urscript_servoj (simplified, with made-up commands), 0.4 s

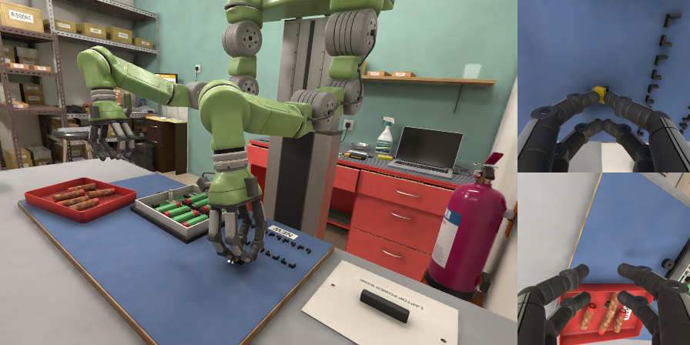R joints 18 -4 70 44 133 148 -7, 516 -281 110, 0 23 -97, -40 89 21, 32, tips 19 -24 146, 18 24 147, -18 24 146, -18 -24 146. L joints -3 -3 67 32 25 -119 39, 552 239 43, 1 26 -97, -100 4 0, 3, tips 18 7 146, 18 -12 146, -18 -7 146, -18 6 146. Torso joints 708. Base. Camera 878 488 314, -78 -55 -28, -59 80 9
right: servoj([0.3124, -0.0706, 1.2148, 0.7621, 2.3283, 2.5824, -0.1235])
right: rq_move(190)
right: set_thumb([0.019, -0.024, 0.146])
right: set_index([0.018, 0.024, 0.147])
right: set_middle([-0.018, 0.024, 0.146])
right: set_ring([-0.018, -0.024, 0.146])
left: servoj([-0.0499, -0.0445, 1.1720, 0.5622, 0.4393, -2.0783, 0.6828])
left: rq_move(249)
left: set_thumb([0.018, 0.007, 0.146])
left: set_index([0.018, -0.012, 0.146])
left: set_middle([-0.018, -0.007, 0.146])
left: set_ring([-0.018, 0.006, 0.146])
set_torso([0.708])
set_base([0.000, 0.000, 0.0000])

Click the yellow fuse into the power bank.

right: rq_move(191)
left: servoj([-0.0499, -0.0480, 1.1929, 0.5604, 0.4516, -2.1003, 0.6918])
left: rq_move(255)
left: set_thumb([0.018, 0.003, 0.145])
left: set_index([0.018, -0.006, 0.144])
left: set_middle([-0.018, -0.001, 0.144])
left: set_ring([-0.018, -0.001, 0.143])
set_base([0.000, 0.000, 0.0001])
